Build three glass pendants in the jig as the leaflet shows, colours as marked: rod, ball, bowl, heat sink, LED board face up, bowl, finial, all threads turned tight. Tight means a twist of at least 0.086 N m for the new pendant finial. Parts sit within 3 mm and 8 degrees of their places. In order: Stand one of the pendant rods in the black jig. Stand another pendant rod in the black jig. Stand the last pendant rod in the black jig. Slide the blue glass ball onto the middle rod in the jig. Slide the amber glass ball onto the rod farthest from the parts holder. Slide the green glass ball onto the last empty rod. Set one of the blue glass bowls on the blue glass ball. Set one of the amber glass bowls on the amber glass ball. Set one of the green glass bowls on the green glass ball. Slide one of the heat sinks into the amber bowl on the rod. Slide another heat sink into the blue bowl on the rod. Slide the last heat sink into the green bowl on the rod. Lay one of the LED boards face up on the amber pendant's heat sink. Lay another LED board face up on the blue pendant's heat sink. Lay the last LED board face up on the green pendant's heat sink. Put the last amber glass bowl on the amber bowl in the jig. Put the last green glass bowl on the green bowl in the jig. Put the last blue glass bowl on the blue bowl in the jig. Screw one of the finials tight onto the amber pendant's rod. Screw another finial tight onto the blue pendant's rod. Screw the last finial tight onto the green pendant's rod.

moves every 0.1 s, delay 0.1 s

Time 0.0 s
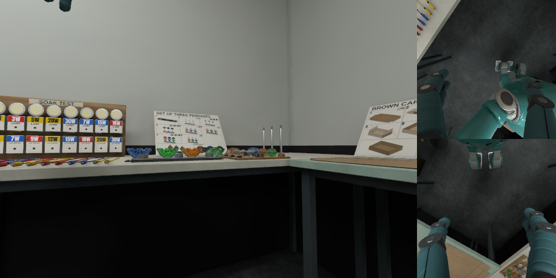C498 R533445292500600501411499546126t500425646i512574647m488574647e590417254 L452437313500600500588500453126t500575645i512426647m488426647e398417277 E527498

hold
R500498500 L500498500
R500494499e500503507 L500494499e501493496
R499489499e500502511 L499489499e500487495
R499484500e499497511 L499484499e499483497
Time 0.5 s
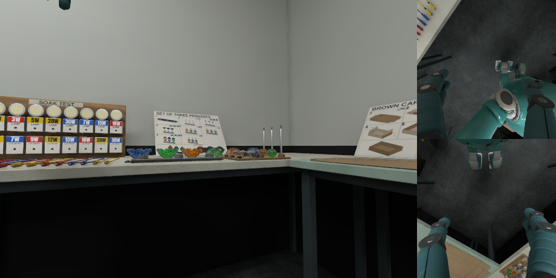C498 R533444292500600501411499546126t500425646i512574647m488574647e590418255 L452437313500600500589500453126t500575645i512426647m488426647e399417276 E527498

R500479500e498490507 L500480500e500481499
R500475499e496483501 L500475500501500500500e501478499
R500473499501500499500e495478497 L500473500e502477498
R499476500e496478496 L500476499e501478498
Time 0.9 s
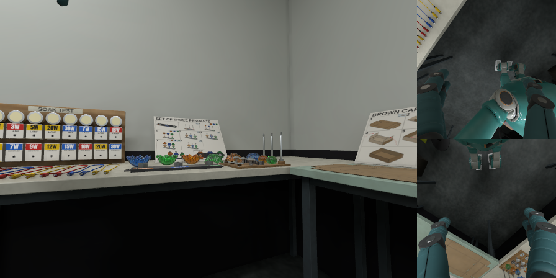C498 R533442291500600501411499547126t500425646i512574647m488574647e589422257 L451435312500600501588501453126t500575645i512426647m488426647e399417275 E527498

R500479500e498479496 L500479499e500479499
R500480500e498479496 L500479500e499480499
R500478500e498479496 L500478500e500479499
R500479500e498479496 L500480500e499480499
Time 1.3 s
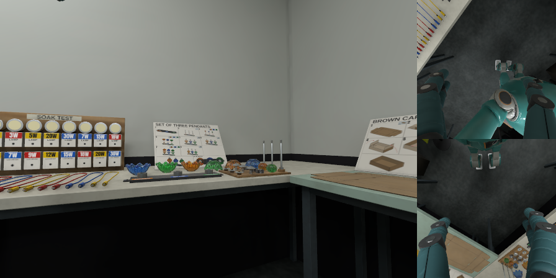C498 R532441290500600502411500546126t500425646i512574647m488574647e587422255 L451434311500600501588501453126t500575645i512426647m488426647e399416274 E527498

R500479499e498479496 L500479500500500499500e499480500
R500480499e498480496 L500479500e498480500
R499478500e498479496 L499478499e498479499
R499479500e498479496 L499480499e498479499
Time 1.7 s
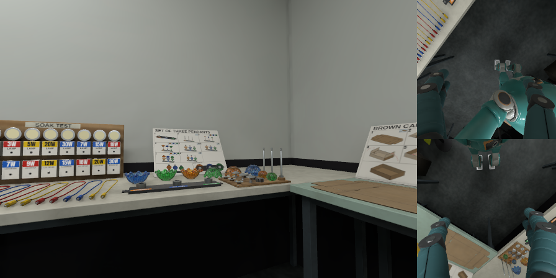C498 R532441289500600501411500546126t500425646i512574647m488574647e585422252 L450434310500600501588500453126t500575645i512426647m488426647e398416273 E527498

R499479499501500500500e498479496 L500479499501500500500e498478498
R500479499e498479495 L500479499e499477497
R500479499e497479495 L500479499e499476496
R500479500e496479495 L499479500e499475496
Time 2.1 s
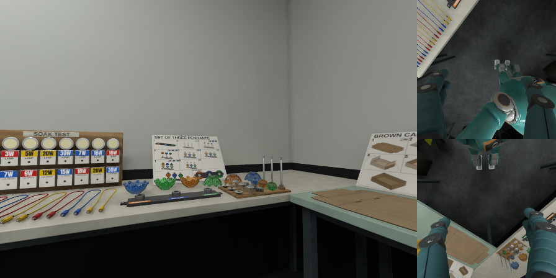C498 R531442287500600502411499546126t500425646i512574647m488574647e583422249 L450435308500600501588500453126t500575645i512426647m488426647e397417270 E527498

R500479500e496478494 L499479500e499474495
R500479500e496478493 L500479500e499473494
R500480500e495479493 L500480500e500472493
R501483501e494480492 L500483501e501472491
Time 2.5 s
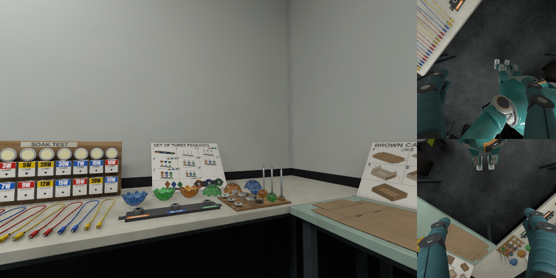C498 R530444286500600502411499546126t500425646i512574647m488574647e581425245 L449438307500600501588500453126t500575645i512426647m488426647e396417267 E527498

R501488502499500500500e495483491 L501488502e502473491
R502494503e496489493 L502493503499500500500e503480495
R502500504499500501500e498497497 L502498504499500501500e503490500
R502504503 L501502504
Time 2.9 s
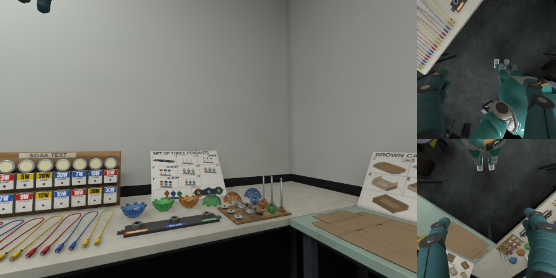C498 R530451286500600501411499546126t500425646i512574647m488574647e578428241 L449444307500600500588500453126t500575645i512426647m488426647e397417263 E527498

L501500502500500500500
R499497499
hold
E500512
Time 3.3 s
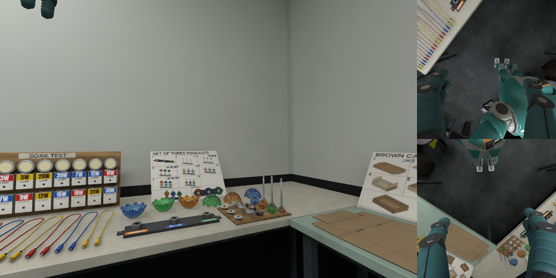C498 R530452287499600500411499546126t500425646i512574647m488574647e579429242 L449444308499600499588500453126t500575645i512426647m488426647e398417264 E527498

hold
hold
hold
hold
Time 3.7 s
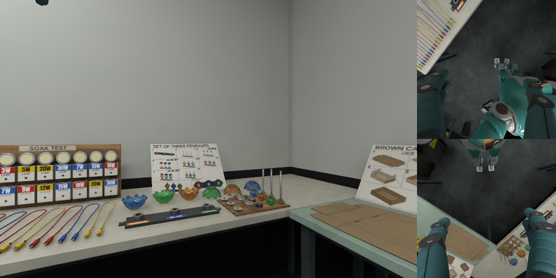C500 R530451286499600501411499546126t500425646i512574647m488574647e579428241 L449444308499600500588500453126t500575645i512426647m488426647e398416263 E527500

hold
hold
B503500504
B510500511
B519500521
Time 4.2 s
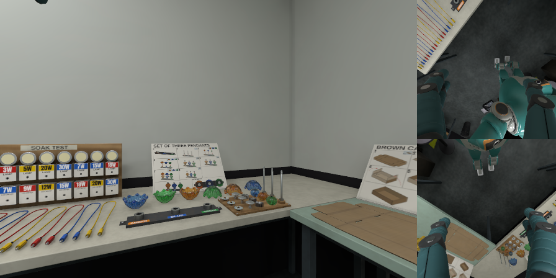C500 R530451286499600501411499546126t500425646i512574647m488574647e579428241 L449443307499600500588500453126t500575645i512426647m488426647e398416264 E527500

B529499530
B537499539
B544500547
B550501554
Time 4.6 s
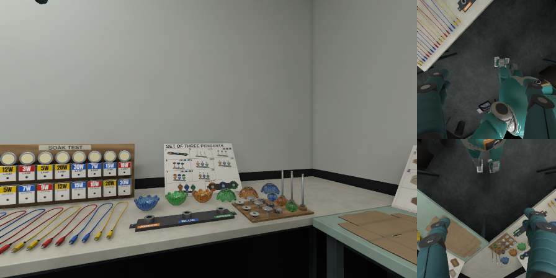C500 R530451286499600501411499546126t500425646i512574647m488574647e578428238 L449443307499600500588500453126t500575645i512426647m488426647e397416263 E527500

L499500501 B556501561
B561501566
B566502571
B569502574
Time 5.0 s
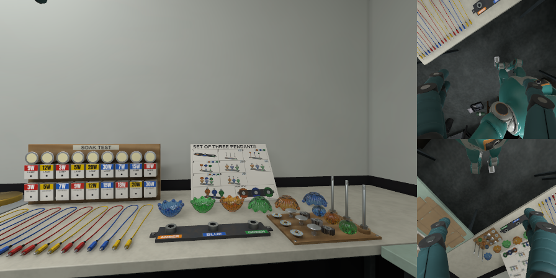C500 R530450286499600501411499546126t500425646i512574647m488574647e578428236 L449443307500600500588500453126t500575645i512426647m488426647e397416263 E527500

B570502576
B571502577
B570503577
B569502576
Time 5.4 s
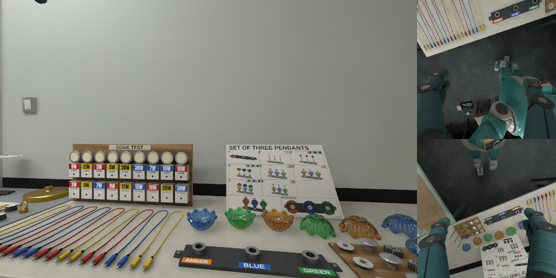C500 R530451286499600501411499546126t500425646i512574647m488574647e577428235 L449443307500600500588500453126t500575645i512426647m488426647e397416263 E527500

B566502572
B563502567
B559501563
B552500557
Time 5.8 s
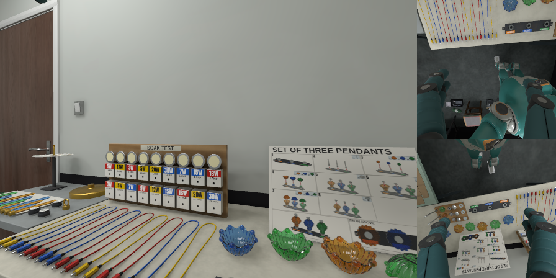C500 R530451286499600501411499546126t500425646i512574647m488574647e577428236 L449443307500600500588500453126t500575645i512426647m488426647e397416262 E527500

B546500550
B539500542
B531500534
B522500525
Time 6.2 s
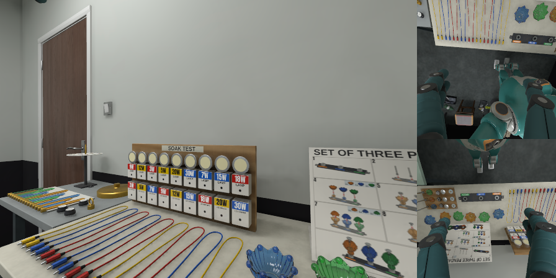C500 R530451286499600501411499546126t500425646i512574647m488574647e578428238 L449443307499600500588500453126t500575645i512426647m488426647e397416263 E527500

B514500516
hold
hold
hold
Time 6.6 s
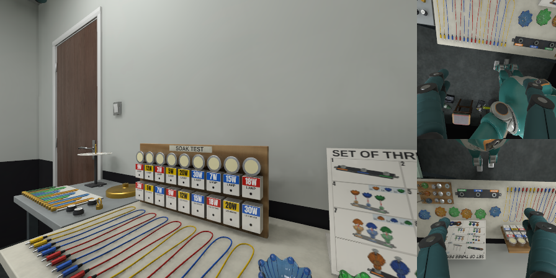C500 R530451286499600501411499546126t500425646i512574647m488574647e578428241 L449443307499600500588500453126t500575645i512426647m488426647e397416263 E527500

hold
hold
hold
hold
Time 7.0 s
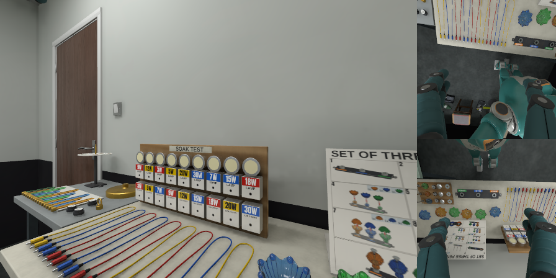C500 R530451286499600501411499546126t500425646i512574647m488574647e578428241 L449443307499600500588500453126t500575645i512426647m488426647e397416263 E527500

hold
E498501
E482512
E453534
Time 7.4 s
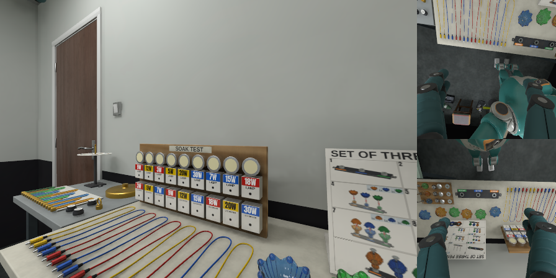C500 R530450286499600501411499546126t500425646i512574647m488574647e578428242 L449443307499600500589500454126t500575645i512426647m488426647e397416263 E527500

E418559
R500500500 E390579
E376589
E379586
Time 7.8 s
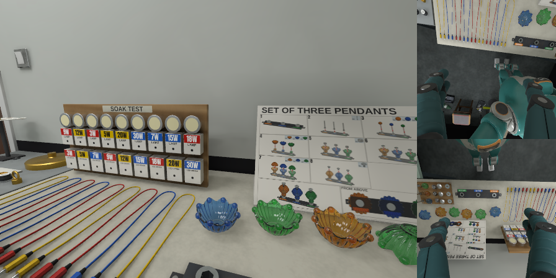C515 R508445293499600501401499513126t500425646i512574647m488574647e569422267 L425438284500600500599500487126t500575645i512426647m488426647e392410225 E507515

E400571
E434547
hold
hold
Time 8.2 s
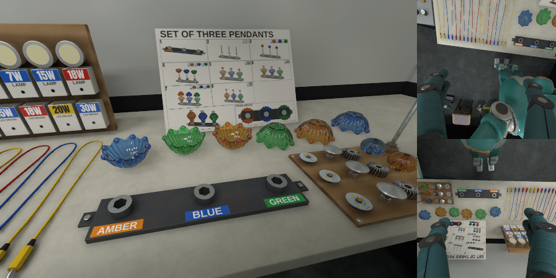C531 R482438292499600500404499473126t500425646i512574647m488574647e548416292 L408431251500600499596500527126t500575645i512426647m488426647e401404184 E484531

hold
hold
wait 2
R508504501495504501500t500502500i500498500m500498500e512503504 L497511501
R517509502488508503500t500511500i500489500m500489500e526509510 L494523502500499500500
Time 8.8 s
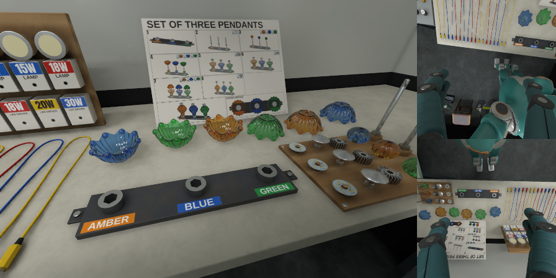C532 R480438291499600500405499470126t500425646i512574647m488574647e546415294 L408431249500600499596500530126t500575645i512426647m488426647e403403181 E482532

R528516505480513505500t500512500i500488500m500488500e540519517 L491537504
R536521506475518506500t500510499i500489499m500489499 L489548505500498500500
R542523506472521507500t500507499i500490499m500490499 L487554506500498500500
R543523505470521507500t500506500i500489500m500489500 L486554505500498500500
